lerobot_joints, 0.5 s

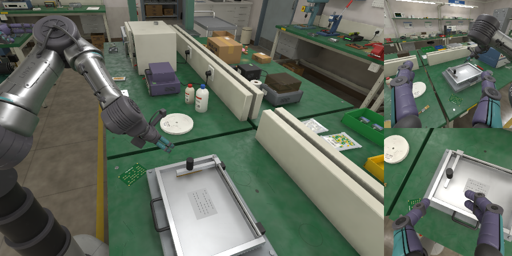R joints 120 -15 -69 136 114 -69 -21, 273 -369 278, 55 -18 -82, -31 -95 0, 45, tips 0 -30 96, 8 27 97, -8 27 97. L joints 146 76 56 128 -7 -26 25, 286 99 494, 30 -95 -7, -95 -29 -9, 83, tips 0 50 96, 8 -49 97, -8 -49 97. Torso joints 405. Camera -71 -609 657, 72 32 -62, 44 -90 4
{"right_j1.pos": 120.5, "right_j2.pos": -14.8, "right_j3.pos": -69.2, "right_j4.pos": 136.1, "right_j5.pos": 114.4, "right_j6.pos": -69.4, "right_j7.pos": -20.9, "right_grip.pos": 54, "right_thumb_x.pos": 0.0, "right_thumb_y.pos": -29.6, "right_thumb_z.pos": 96.0, "right_index_x.pos": 7.6, "right_index_y.pos": 26.6, "right_index_z.pos": 96.7, "right_middle_x.pos": -7.6, "right_middle_y.pos": 26.6, "right_middle_z.pos": 96.7, "left_j1.pos": 145.5, "left_j2.pos": 76.4, "left_j3.pos": 56.2, "left_j4.pos": 128.1, "left_j5.pos": -6.8, "left_j6.pos": -26.3, "left_j7.pos": 24.6, "left_grip.pos": 100, "left_thumb_x.pos": 0.0, "left_thumb_y.pos": 50.0, "left_thumb_z.pos": 96.0, "left_index_x.pos": 7.6, "left_index_y.pos": -49.4, "left_index_z.pos": 96.7, "left_middle_x.pos": -7.6, "left_middle_y.pos": -49.4, "left_middle_z.pos": 96.7, "t1.pos": 405.1}

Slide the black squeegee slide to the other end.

{"right_j1.pos": 108.7, "right_j2.pos": -9.3, "right_j3.pos": -49.3, "right_j4.pos": 111.5, "right_j5.pos": 128.4, "right_j6.pos": -40.2, "right_j7.pos": -0.8, "right_grip.pos": 53, "right_thumb_x.pos": 0.0, "right_thumb_y.pos": -27.6, "right_thumb_z.pos": 96.1, "right_index_x.pos": 7.6, "right_index_y.pos": 27.6, "right_index_z.pos": 96.7, "right_middle_x.pos": -7.6, "right_middle_y.pos": 27.6, "right_middle_z.pos": 96.7, "left_j1.pos": 145.6, "left_j2.pos": 76.4, "left_j3.pos": 56.2, "left_j4.pos": 128.1, "left_j5.pos": -6.8, "left_j6.pos": -26.3, "left_j7.pos": 24.7, "left_grip.pos": 100, "left_thumb_x.pos": 0.0, "left_thumb_y.pos": 50.0, "left_thumb_z.pos": 96.0, "left_index_x.pos": 7.6, "left_index_y.pos": -49.4, "left_index_z.pos": 96.7, "left_middle_x.pos": -7.6, "left_middle_y.pos": -49.4, "left_middle_z.pos": 96.7, "t1.pos": 404.5}
